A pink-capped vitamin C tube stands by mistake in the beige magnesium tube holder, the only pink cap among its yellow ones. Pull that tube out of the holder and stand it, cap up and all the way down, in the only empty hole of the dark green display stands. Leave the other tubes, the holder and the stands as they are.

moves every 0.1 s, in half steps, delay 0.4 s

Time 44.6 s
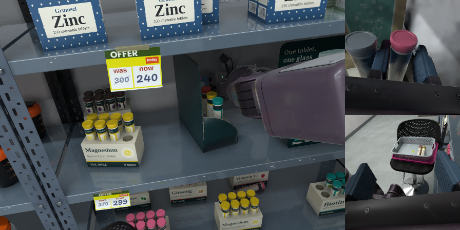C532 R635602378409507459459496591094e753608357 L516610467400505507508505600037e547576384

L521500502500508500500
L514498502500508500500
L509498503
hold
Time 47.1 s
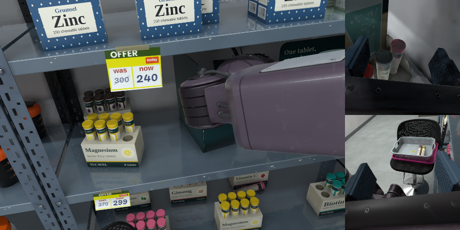C532 R635602378409507459459496591094e753608358 L530593457421516559560499580094e513568362

L507500495500502502500
hold
hold
L512500478500506500500
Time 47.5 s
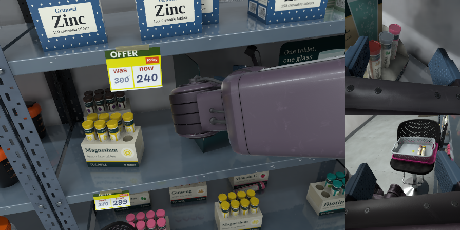C532 R635602378409507459459496591094e753608358 L540593448430510570571500571094e511568359

L528500452500514500500
L540500426500520500500
L546500415500524500500
L549502408500526500500
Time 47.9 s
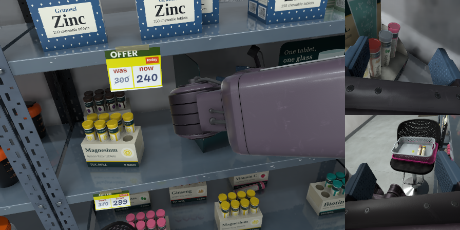C532 R635602378409507459459496591094e753608357 L541593448430509571571500570094e510568358

L549502410500526500500e475492462
L543500421500522500500
L532500442500516500500
L519500468500508500500
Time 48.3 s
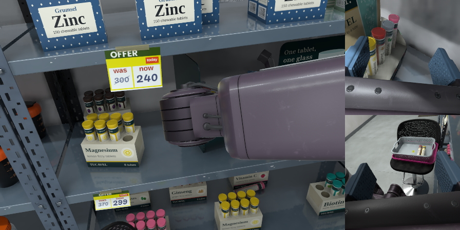C532 R635602378409507459459496591094e754608357 L549593433441510581581500559094e504568349

L506500489
hold
hold
hold
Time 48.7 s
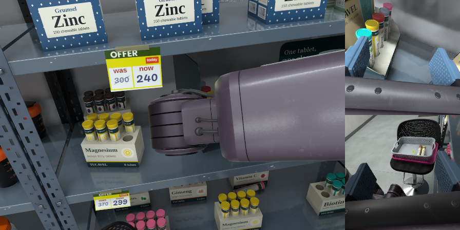C532 R635602378409507459459496591094e754608358 L557593418453510588588500547094e501567344

hold
hold
hold
hold
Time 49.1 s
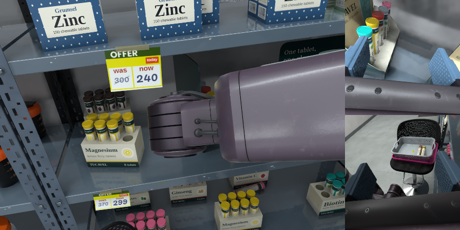C532 R635602378409507459459496591094e754608358 L557593417453510588588500547094e501567344

hold
hold
hold
hold
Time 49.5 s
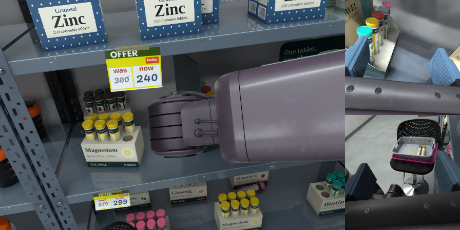C532 R635602378409507459459496591094e754608358 L558593417453510588588500547094e501567344

hold
hold
hold
hold
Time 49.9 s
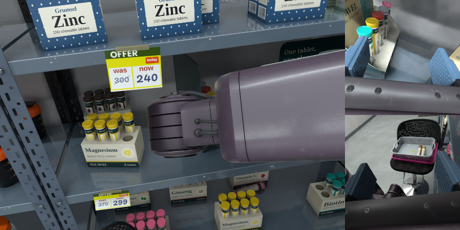C532 R635602378409507459459496591094e754608358 L558593417453510588588500547094e501567344

done
